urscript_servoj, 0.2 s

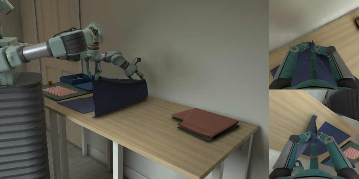R joints 105 25 -90 96 -115 117 94, 493 -87 230, 0 0 -100, -49 87 0, 0, tips 0 -12 148, 4 3 148, -5 3 149. L joints 85 10 -86 36 -134 52 -37, 845 142 137, 74 -4 -67, 32 -86 40, 9, tips 0 -4 139, 13 -12 149, -13 -11 149. Torso joints 325. Base. Camera 311 -1379 519, 29 92 -27, 95 -30 1
servoj([1.8298, 0.4282, -1.5648, 1.6751, -2.0113, 2.0336, 1.6356]) # right
rq_move(255) # right
set_thumb([0.000, -0.012, 0.148]) # right
set_index([0.004, 0.003, 0.148]) # right
set_middle([-0.005, 0.003, 0.149]) # right
servoj([1.4750, 0.1717, -1.5069, 0.6348, -2.3335, 0.9040, -0.6379]) # left
rq_move(238) # left
set_thumb([0.000, -0.004, 0.139]) # left
set_index([0.013, -0.012, 0.149]) # left
set_middle([-0.013, -0.011, 0.149]) # left
set_torso([0.325])
set_base([0.000, 0.000, 0.0000])

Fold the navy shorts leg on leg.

servoj([1.8317, 0.4361, -1.5688, 1.6713, -2.0113, 2.0332, 1.6233]) # right
rq_move(169) # right
set_thumb([0.000, 0.020, 0.125]) # right
set_index([-0.032, -0.019, 0.110]) # right
set_middle([0.033, -0.020, 0.110]) # right
servoj([1.4744, 0.1418, -1.5004, 0.5834, -2.3207, 0.8925, -0.6597]) # left
rq_move(255) # left
set_thumb([0.000, -0.007, 0.137]) # left
set_index([0.010, -0.006, 0.147]) # left
set_middle([-0.010, -0.006, 0.147]) # left
set_base([-0.003, 0.004, 0.0015])
